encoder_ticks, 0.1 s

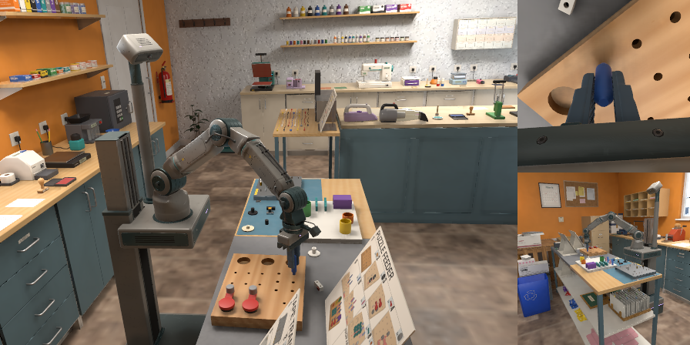R joints 25 49 -15 77 13 57 -9, 566 -350 80, -1 0 -100, -56 -83 0, 16. Torso joints 532. Base. Camera 592 -1513 814, -10 94 -34, 99 9 -4
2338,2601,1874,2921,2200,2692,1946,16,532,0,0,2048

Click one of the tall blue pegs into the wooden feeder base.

2339,2606,1876,2923,2201,2684,1945,10,532,0,0,2048
